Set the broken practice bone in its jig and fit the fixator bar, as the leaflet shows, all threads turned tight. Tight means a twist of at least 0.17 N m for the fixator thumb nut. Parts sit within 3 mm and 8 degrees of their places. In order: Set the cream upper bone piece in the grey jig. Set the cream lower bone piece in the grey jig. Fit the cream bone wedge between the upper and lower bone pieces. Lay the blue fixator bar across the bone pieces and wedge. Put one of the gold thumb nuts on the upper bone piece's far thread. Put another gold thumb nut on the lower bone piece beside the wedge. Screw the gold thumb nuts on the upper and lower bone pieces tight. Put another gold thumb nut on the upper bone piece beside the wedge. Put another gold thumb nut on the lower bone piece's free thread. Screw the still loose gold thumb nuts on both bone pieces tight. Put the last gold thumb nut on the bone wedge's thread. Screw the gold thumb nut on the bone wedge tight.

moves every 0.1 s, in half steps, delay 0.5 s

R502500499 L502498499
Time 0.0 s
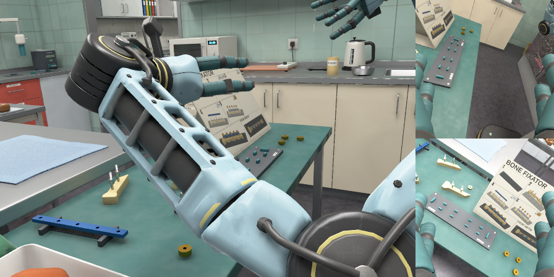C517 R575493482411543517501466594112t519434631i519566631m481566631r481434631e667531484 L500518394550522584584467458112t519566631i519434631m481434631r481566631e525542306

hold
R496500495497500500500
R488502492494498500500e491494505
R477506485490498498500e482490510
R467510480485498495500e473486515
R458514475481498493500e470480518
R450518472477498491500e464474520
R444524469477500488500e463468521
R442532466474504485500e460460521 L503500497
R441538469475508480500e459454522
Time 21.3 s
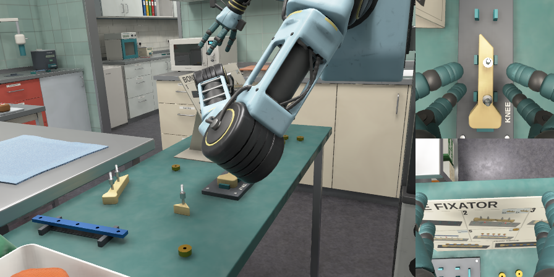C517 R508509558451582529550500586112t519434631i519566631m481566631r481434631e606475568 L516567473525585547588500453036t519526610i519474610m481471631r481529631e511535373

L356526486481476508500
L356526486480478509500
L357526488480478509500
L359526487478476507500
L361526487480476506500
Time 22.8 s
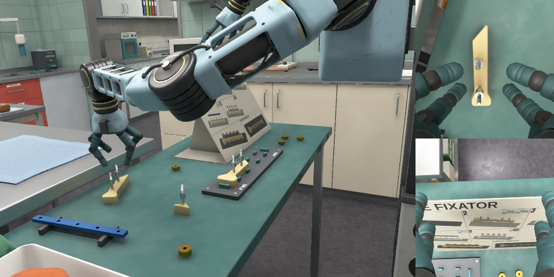C517 R508509558451582529550500586112t519434631i519566631m481566631r481434631e606475568 L439571467502598518600499493036t519526610i519474610m481471631r481529631e491518401

L502522496
L502544496500498500500
L502564496
L502570496498498501500
L502566496e514518524
L502554496
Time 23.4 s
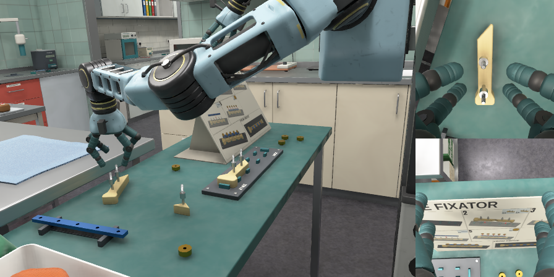C517 R508509558451582529550500586112t519434631i519566631m481566631r481434631e606475568 L438571467501598518600500493036t519526610i519474610m481471631r481529631e491517401

L503538498
L503524498
L503514498
hold
hold
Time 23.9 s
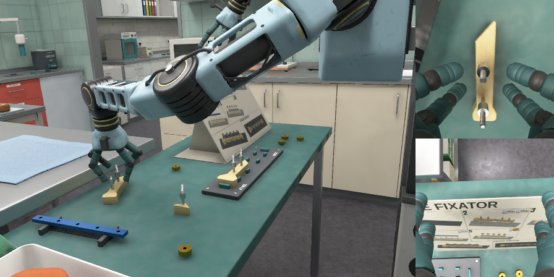C517 R508509558451582529550500586112t519434631i519566631m481566631r481434631e606475568 L438583466501599517600500494036t519526610i519474610m481471631r481529631e492520403

hold
Lm500508500r500493500
Lm500512500r500488500
Lm500512500
Lm500512499r500488499
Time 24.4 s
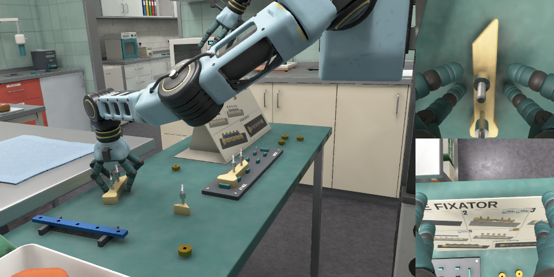C517 R508509558451582529550500586112t519434631i519566631m481566631r481434631e606475568 L438589466501599517600500494036t519526610i519474610m481471631r481529631e494522405

Lm500513498r500488498
Lm500514497r500488498
Lr500487498
Lr500486497
hold
hold
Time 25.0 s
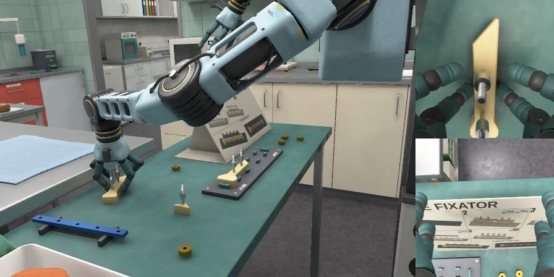C517 R508509558451582529550500586112t519434631i519566631m481566631r481434631e606475568 L438589466501599517600500494036t519526610i519474610m481482632r481518632e494522405

L502470499m500514496r500487496
L504438499502498499500
L518402505502486499500
L538388510500472500500
L568406522500450500500
L589438529500430500500e518530481
L604472536500418500500
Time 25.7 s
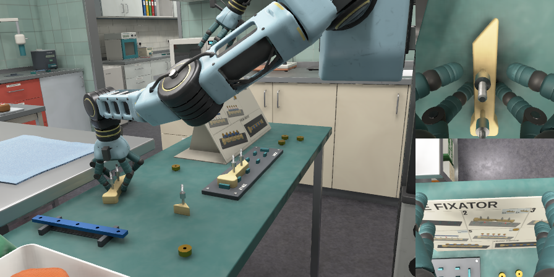C517 R508509558451582529550500586112t519434631i519566631m481566631r481434631e606475568 L438587466501599517600500494036t519526610i519474610m481482633r481518633e494522405

L609490540500412500500
L610496542500412500500
L609498540502412499500e523526523
L609498540502412499500e510510525
L609500537502412499500e498496530
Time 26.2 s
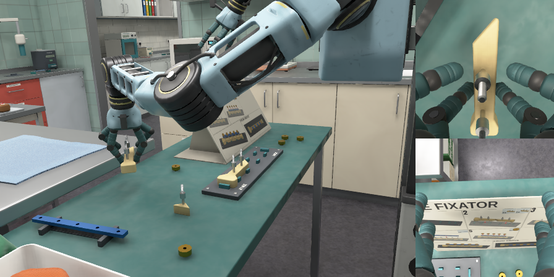C517 R508509558451582529550500586112t519434631i519566631m481566631r481434631e607475568 L449569470495599516597501524036t519526610i519474610m481483633r481518633e493522397

L609498537500412500500e493488541
L608500538499412498500e493484551
L608498538499412498500e495480561
L608498538501412497500e497478567
L608498538502412499500e503478573
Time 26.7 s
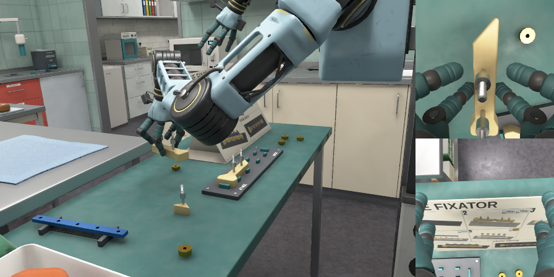C517 R508509558451582529550500586112t519434631i519566631m481566631r481434631e606475568 L471568479486598511564501576036t519526610i519474610m481483633r481518633e499529400

L608498538500410500500e506476578
L606498540500410500500e511472582
L607498537500412500500e517470583
L605498538502412499500e522470579
L607500537502412499500e526468579
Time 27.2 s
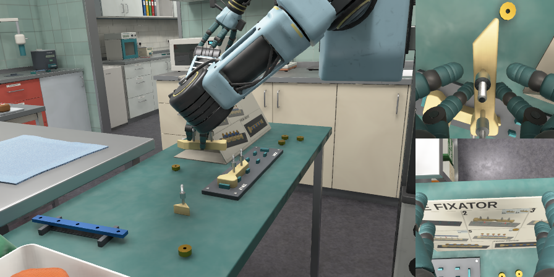C517 R508509558451582529550500586112t519434631i519566631m481566631r481434631e606475568 L493569487483598500507501600036t519526610i519474610m481483633r481518633e498526410

L604504536502412499500e530468576
L598512535502416499500e532470570
L578536527502434499500e536488553
L554554516502454499500
L529548507502476499500
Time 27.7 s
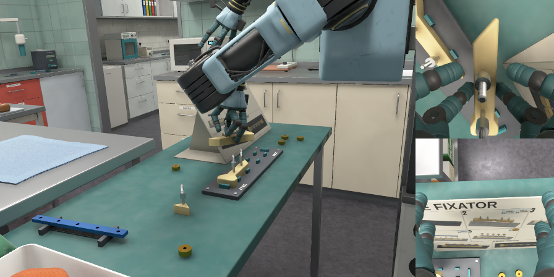C517 R508509558451582529550500586112t519434631i519566631m481566631r481434631e606475568 L515569495485598490447501585036t519526610i519474610m481483633r481518633e501521426

L513528501
hold
hold
hold
L501510497502500499500
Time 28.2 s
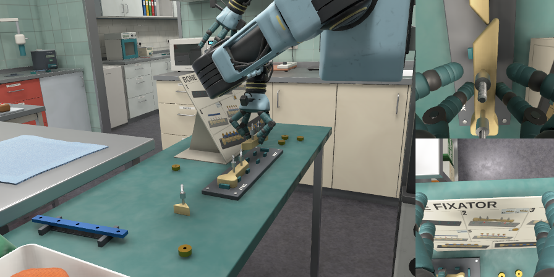C517 R508509558451582529550500586112t519434631i519566631m481566631r481434631e606475568 L532575501491598484413500549036t519526610i519474610m481483633r481518633e507517439

L499522496503500498500
L498528494
L498526494503500498500
L499520496
L501516497
L502512499
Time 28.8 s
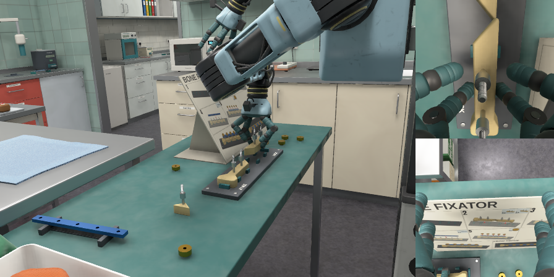C517 R508509558451582529550500586112t519434631i519566631m481566631r481434631e606475568 L533578502492599485412500547036t519526610i519474610m481483633r481518633e509518439

L502512499
L501510497
L501508497
hold
hold
